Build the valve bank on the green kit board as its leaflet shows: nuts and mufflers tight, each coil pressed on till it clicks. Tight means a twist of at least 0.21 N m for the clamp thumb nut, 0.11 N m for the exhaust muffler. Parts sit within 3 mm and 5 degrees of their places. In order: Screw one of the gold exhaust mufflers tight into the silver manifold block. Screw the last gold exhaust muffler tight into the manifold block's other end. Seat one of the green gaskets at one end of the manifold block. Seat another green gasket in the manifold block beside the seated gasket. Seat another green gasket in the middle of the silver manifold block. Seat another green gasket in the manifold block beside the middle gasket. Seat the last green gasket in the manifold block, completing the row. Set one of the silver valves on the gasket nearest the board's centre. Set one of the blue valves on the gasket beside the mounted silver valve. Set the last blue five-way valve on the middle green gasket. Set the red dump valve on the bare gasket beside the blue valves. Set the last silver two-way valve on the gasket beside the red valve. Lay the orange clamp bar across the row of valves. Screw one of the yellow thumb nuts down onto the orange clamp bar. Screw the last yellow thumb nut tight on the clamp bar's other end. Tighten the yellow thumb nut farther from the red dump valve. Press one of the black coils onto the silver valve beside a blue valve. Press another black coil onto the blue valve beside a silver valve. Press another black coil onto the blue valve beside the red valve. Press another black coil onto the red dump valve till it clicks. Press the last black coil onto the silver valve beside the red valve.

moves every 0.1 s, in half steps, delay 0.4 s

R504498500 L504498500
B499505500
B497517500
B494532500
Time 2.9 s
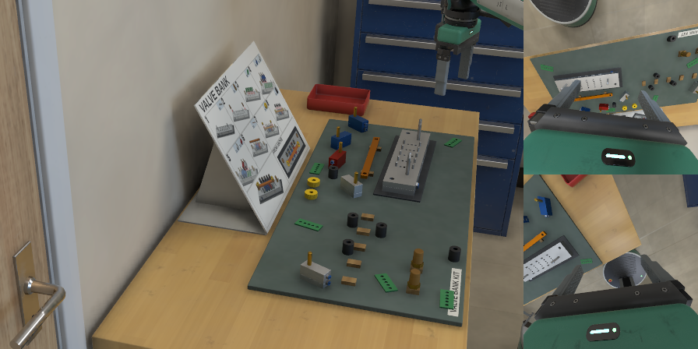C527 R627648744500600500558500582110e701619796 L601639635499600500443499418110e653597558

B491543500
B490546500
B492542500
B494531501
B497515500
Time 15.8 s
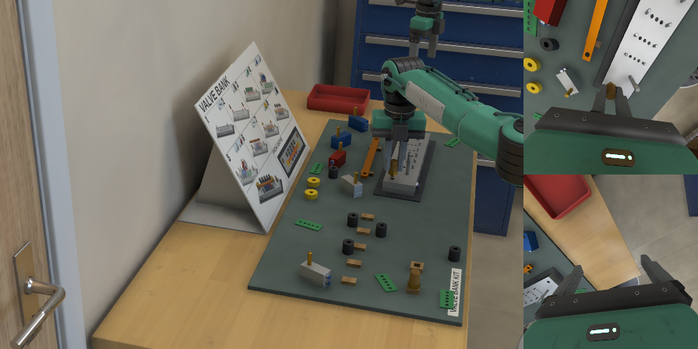C527 R613673763500600500558500582110e703624788 L576691639500600500600500496017e618639556

hold
L503502499500544500500
L503502499500588500500
L503502499500608500500
L504502500500610500500
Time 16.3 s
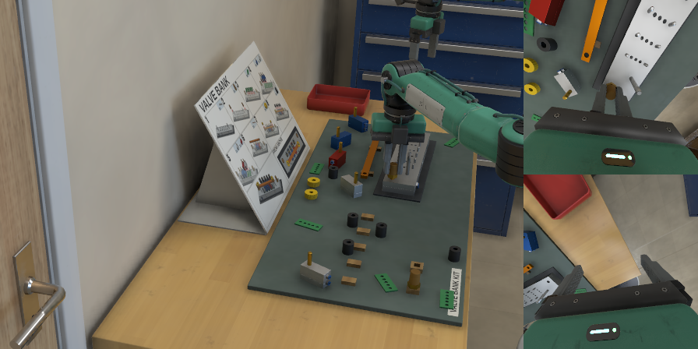C527 R613672763500600500558500582110e703624788 L576693639499600499600501496017e618639556

L504502500498610499500e496494503
L504502500498610499500
L504502500498612499500
L504502500498612499500
L504502500498610499500
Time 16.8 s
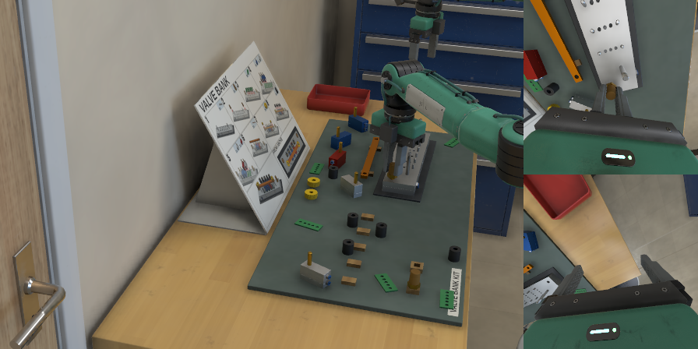C527 R613673763500600500558500582110e703624788 L576693639499600500574500432017e618640556

L504502500498610499500
L503502499498610499500
L503502499498610499500e496498507
L503502499498610499500
L503502499500610500500
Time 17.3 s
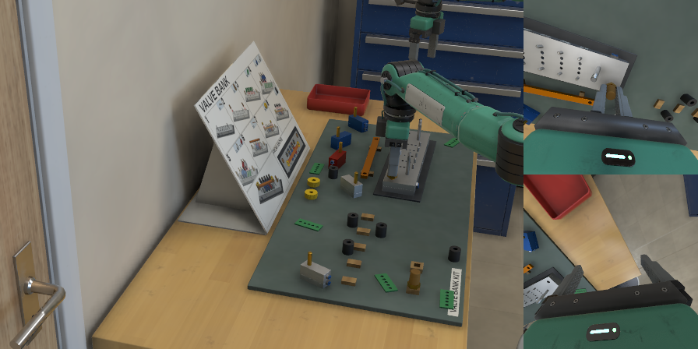C527 R613672763500600500558500582110e703625788 L576693639499600500473500404017e618639556

L503502499499610502500
L503502499499610502500e496494503
L503502499500610500500
L503502499500610500500
L503502499499610502500
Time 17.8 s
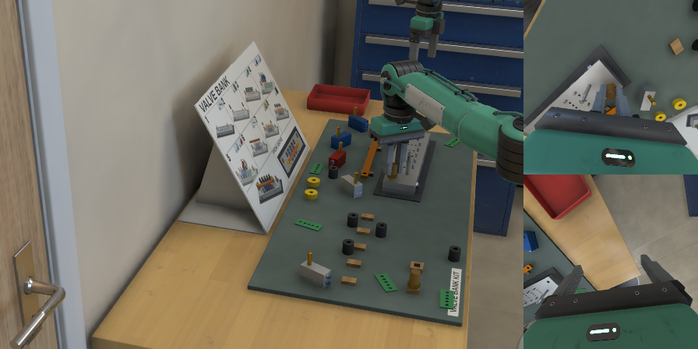C527 R613673764500600500558500582110e703624788 L576693639500600500404500471017e618638556

L503502499499610502500
L503502499500610500500
L503502499500610500500
L503502499500610500500e496498507
L503500499500610500500
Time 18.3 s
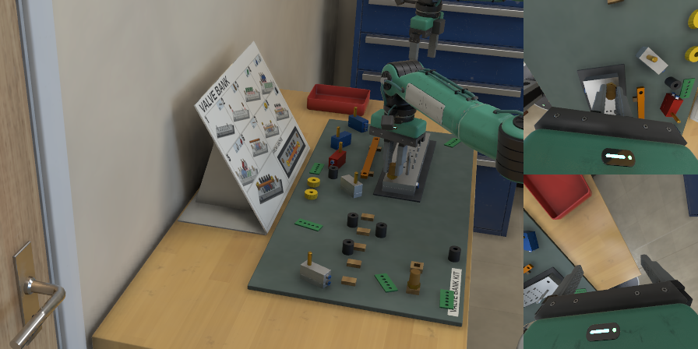C527 R613672763500600500558500582110e703625788 L576693639500600500418500557017e617637556

L503500499500610500500
L503500499499610502500
L503500499500610500500
L503500499500602500500e497498505
L503500499500566500500
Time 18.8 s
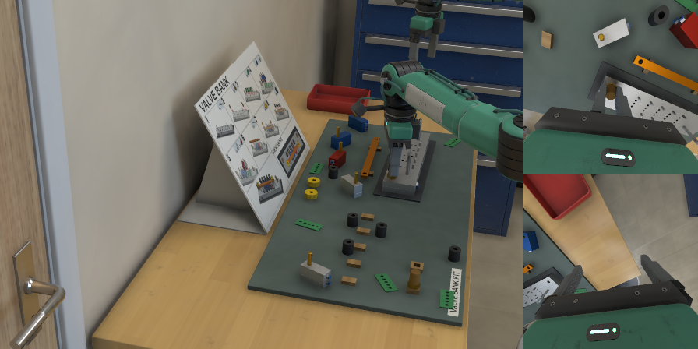C527 R613672763500600500558500582110e703624788 L576693639500600500514500599017e618637556

L502500501500526500500
hold
hold
L503500499500500500515
L503500499500500500514
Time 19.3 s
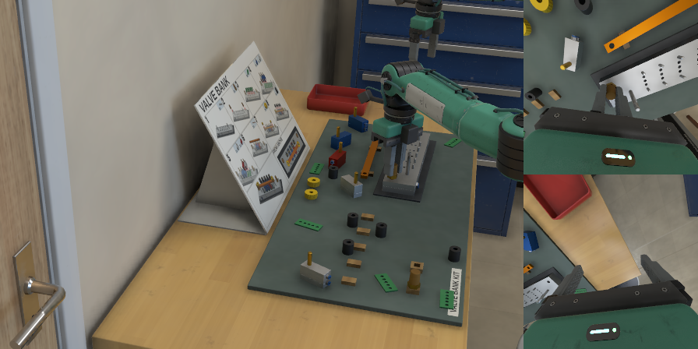C527 R613672763500600500558500582110e703624788 L576693639500600500580501559017e618637556

L502500501
hold
L504496500499492502500
L503496499499456502500
L502498501500418500500
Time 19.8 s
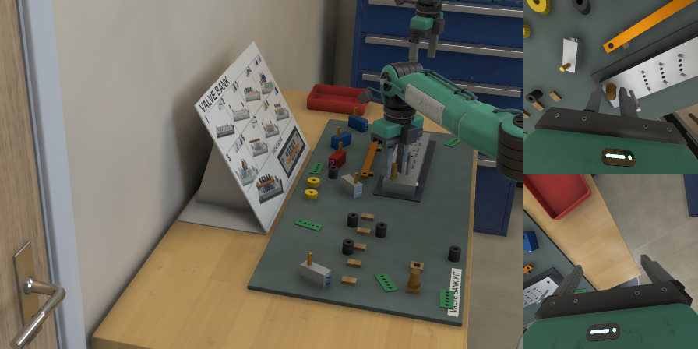C527 R613673763500600500558500582110e703624788 L576693639500600500581500559031e618637556

L502498501500398500500e496498503
L503496502500396500500
L503496499500396500500
L503496499500394500500
L503498499499394502500
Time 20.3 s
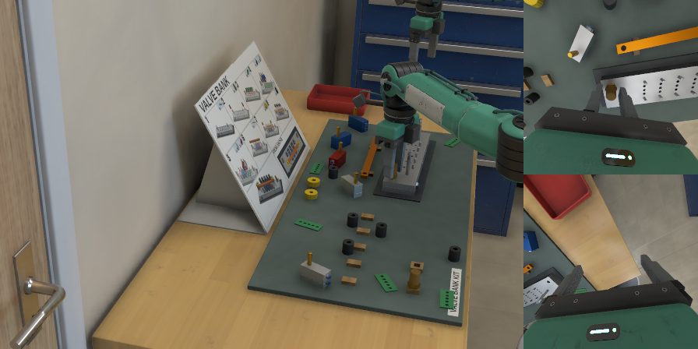C527 R613672763500600500558500582110e703624788 L576694639500600499551501586031e618637556

L502498501499396502500
L502498501500396500500
L502496501500394500500e497500505
L503496502500394500500
L504498500499396502500
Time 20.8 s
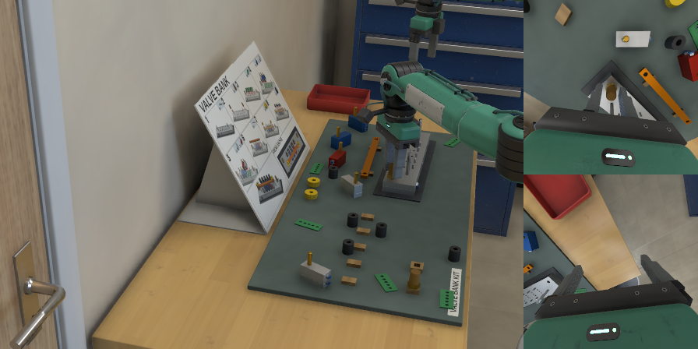C527 R613672763500600500558500582110e703625788 L576693639500600499459501591031e617637556

L503498499499396502500
L502498501500394500500
L502498501502394501500e497500505
L504498500500396500500
L504496500500396500500
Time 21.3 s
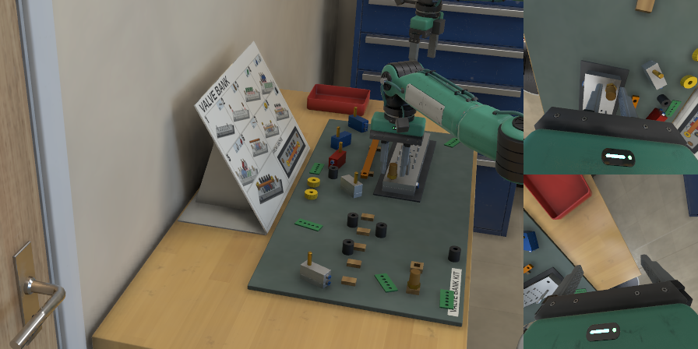C527 R613673763500600500558500582110e703624788 L576693639499600499402500518031e618638556

L502496501500394500500
L502496501500394500500
L503498499500396500500e497500505
L503498499499396502500
L502496501501396503500
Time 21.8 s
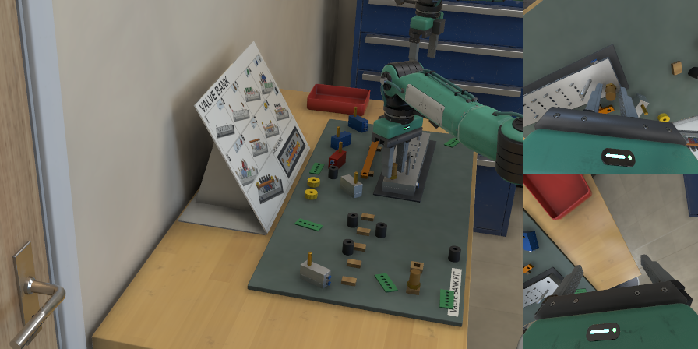C527 R613673763500600500558500582110e703624788 L576693639500600499430499429031e618638556

L503498502502394501500
L502496501500394500500
L503498499500396500500e496498503
L503498499500402500500
L503496499500438500500
